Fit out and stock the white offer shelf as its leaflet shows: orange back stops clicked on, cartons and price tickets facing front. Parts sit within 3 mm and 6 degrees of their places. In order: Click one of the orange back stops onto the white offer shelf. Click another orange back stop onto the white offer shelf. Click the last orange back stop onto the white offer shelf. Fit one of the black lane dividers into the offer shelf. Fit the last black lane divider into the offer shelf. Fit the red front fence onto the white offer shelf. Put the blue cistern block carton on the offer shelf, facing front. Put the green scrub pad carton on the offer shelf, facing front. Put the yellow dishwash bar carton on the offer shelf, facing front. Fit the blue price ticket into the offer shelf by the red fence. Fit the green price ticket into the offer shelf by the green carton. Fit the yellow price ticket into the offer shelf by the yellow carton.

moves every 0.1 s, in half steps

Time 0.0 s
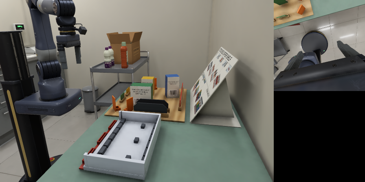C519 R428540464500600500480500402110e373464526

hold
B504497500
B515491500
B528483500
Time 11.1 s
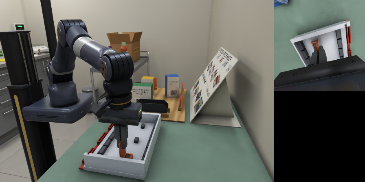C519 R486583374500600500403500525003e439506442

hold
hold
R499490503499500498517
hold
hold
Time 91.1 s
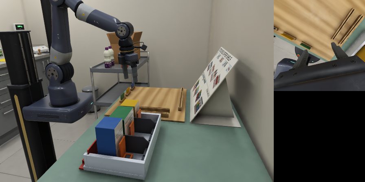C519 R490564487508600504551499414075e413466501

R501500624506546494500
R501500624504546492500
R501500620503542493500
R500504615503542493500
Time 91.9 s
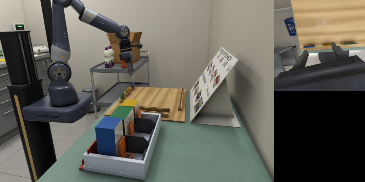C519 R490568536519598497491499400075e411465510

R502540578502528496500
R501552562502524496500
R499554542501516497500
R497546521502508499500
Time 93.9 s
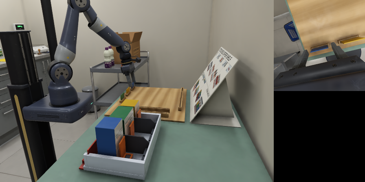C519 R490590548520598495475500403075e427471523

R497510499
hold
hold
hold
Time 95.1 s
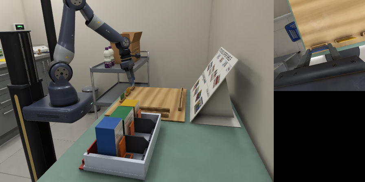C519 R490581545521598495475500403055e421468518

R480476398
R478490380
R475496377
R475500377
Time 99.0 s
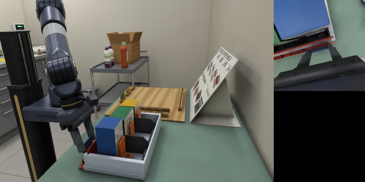C519 R459586381521598495475500403055e419486451

R500512500
R500516500
R500516500
R499516503
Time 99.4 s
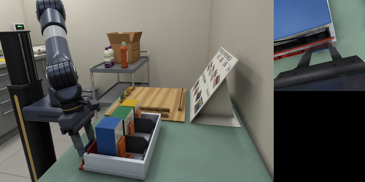C519 R459589380521598495476500403055e419487449

R499514503
R498508501
R500502500
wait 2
R498500501501500502513
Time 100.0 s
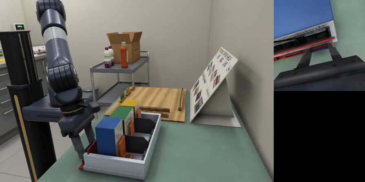C519 R459591380520598495476500403055e419488449

hold
R501500502500500500500
hold
R498488501
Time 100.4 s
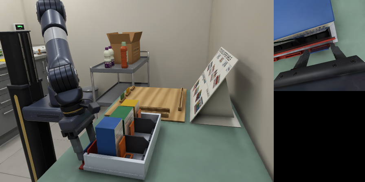C519 R459591380520598495476500403068e420488449

R498470501
R502452513
R505440533
R509444564
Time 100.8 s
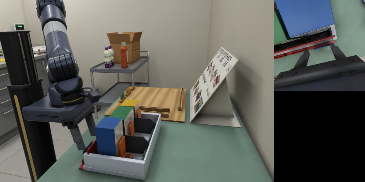C519 R460582384520598495476500403068e418483454

R515458594
R517476611500500500503
R517488616
R517494619
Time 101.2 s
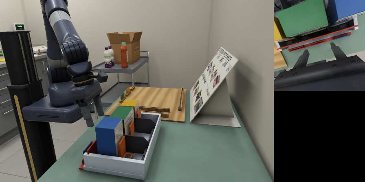C519 R463576406520598495476500403071e416473471

R518498620
R518498618
R518498618
R517500619
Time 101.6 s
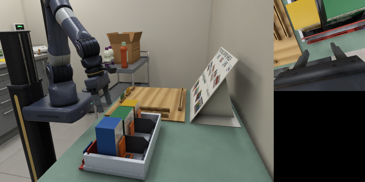C519 R467576431520598494475499403071e412467486

R517500619
R518500618502500499503
R518498618
R518498618
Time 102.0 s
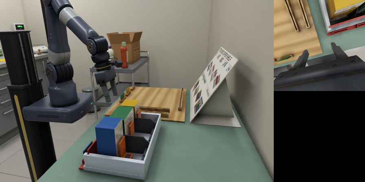C519 R471576457520598494475499403074e406465498

R520500619
R519502615
R518502610
R517506604
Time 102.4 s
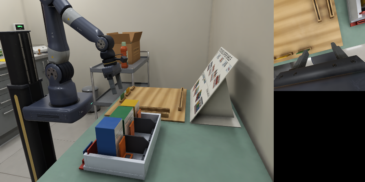C519 R474576479520598494475499403074e401464504

R515512594
R513518573502500499503
R509524547
R506520523
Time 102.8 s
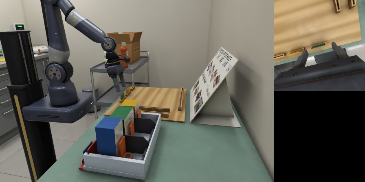C519 R477580499520598494475499403077e404464505

R502510506
hold
hold
hold
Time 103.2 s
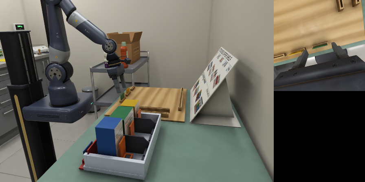C519 R477581499520598495475500403077e405464505

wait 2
R500500500
R500502500
R500518500
R500534500
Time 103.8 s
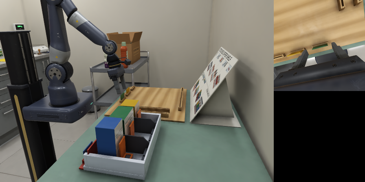C519 R477584500520598495475500403077e407465505

R500542500
R499538498502500499473
R499524498
R499510498
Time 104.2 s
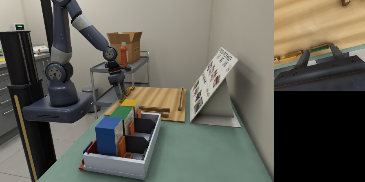C519 R478591499521598495475501403061e414466504

hold
R500500500
hold
hold
R500500500500500500494
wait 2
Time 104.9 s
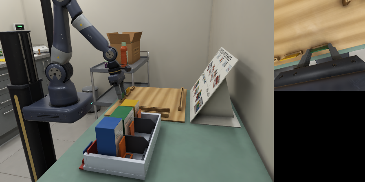C519 R478591500521598495475500403055e415466505

R500482500
R499462496
R496450479
R493450454
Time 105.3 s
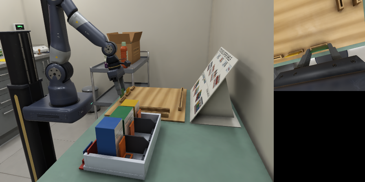C519 R477583497521598495475501403055e408465504

R490460420
R485472392
R483486377498500501500
R483494374
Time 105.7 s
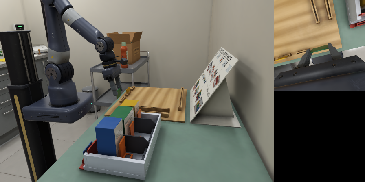C519 R474577474521598496476501403055e403464502

R482500372
R484500371
R483502374
R483502374
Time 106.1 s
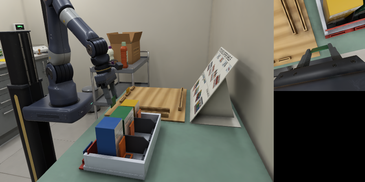C519 R471577446521598496476501403055e409466494

R482502372
R483502374
R484504379
R485508387
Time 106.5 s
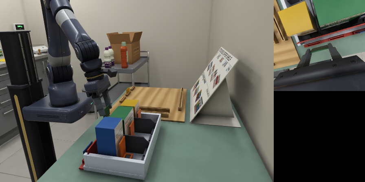C519 R467578420521598496476501403055e415470480

R487516401
R490524420
R494530451
R497532478
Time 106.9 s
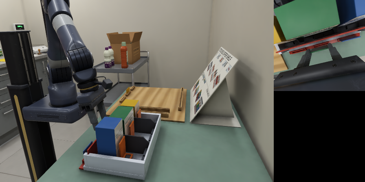C519 R466583405521598496476501403055e418476467

R498522494
R500510500
R498504501
hold
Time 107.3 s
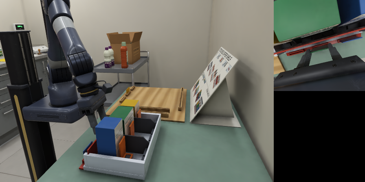C519 R465586405521598495476500403055e419477465

hold
hold
R500504500
R500512500499502503500
R500516500
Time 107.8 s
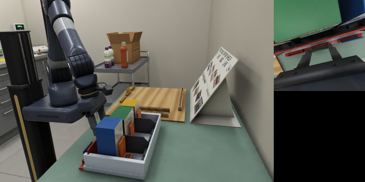C519 R466588405519598495475500403055e420477465

R501514502500500500500
R499516503
R498516501
R500510500
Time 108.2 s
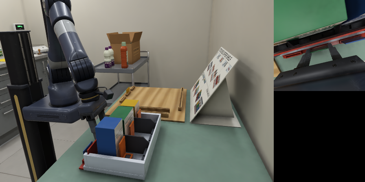C519 R466591405520598495475500403055e421478463

hold
hold
R498502501500500500513
hold
hold
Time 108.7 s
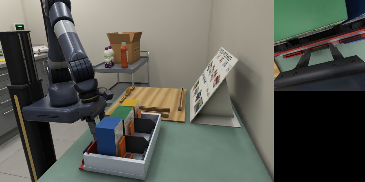C519 R466591405520598496475501403065e421479462

R500498500
R500488500
R500470500
R502452513
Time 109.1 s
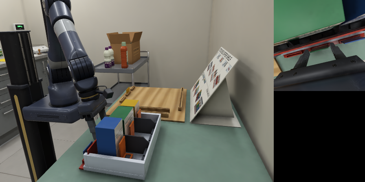C519 R466588405520598495475501403068e420478464

R505440533
R511444563
R515460594
R517474611500500500503
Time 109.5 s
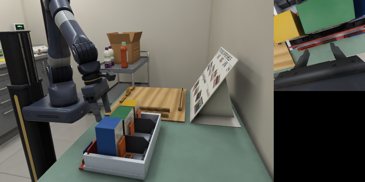C519 R468578417520598495475500403068e416471477

R516486617
R517494619
R518498620
R518500618
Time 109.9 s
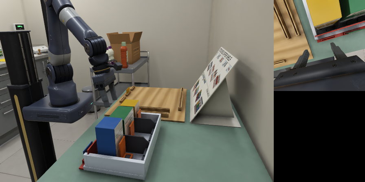C519 R471576443520598495475500403071e411466491

R518500618
R518500618
R518500620
R518500618502498499503
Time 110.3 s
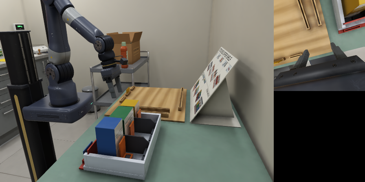C519 R475576465519598494475500403071e405465501

R518500618
R518500618502500499500
R520500619
R519500615
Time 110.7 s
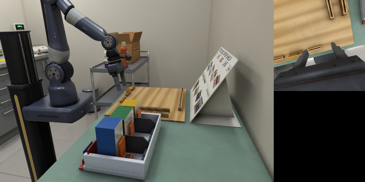C519 R479576494520598494475499403074e403464505

R520502612
R517508604
R516514595
R514518575502500499503
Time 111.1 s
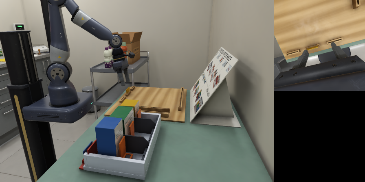C519 R482577517520598494475499403074e408465508

R509524547
R504520521
R503510508
hold
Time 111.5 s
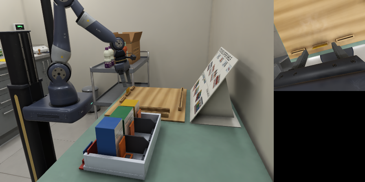C519 R484581524520598494475499403077e413466510

hold
hold
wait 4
R499500496
hold
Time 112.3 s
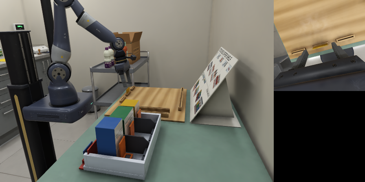C519 R484581524520598494475500403077e413466510

hold
hold
R497518499501500502500
R498536501
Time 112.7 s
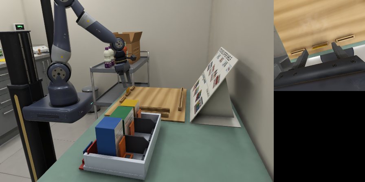C519 R484583524520598495475500403077e414466510

R500542500
R499538498500500500473
R499524498
R500510500
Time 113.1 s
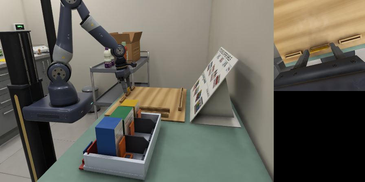C519 R484591524519598495475500403065e421468512

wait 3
R499500498500500500494
hold
hold
R499482498
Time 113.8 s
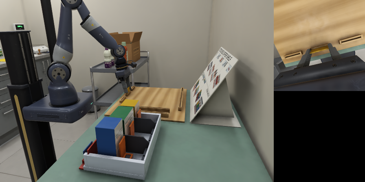C519 R484591524520598495475500403055e421468512

R497462495
R496450479
R495448453
R492460419
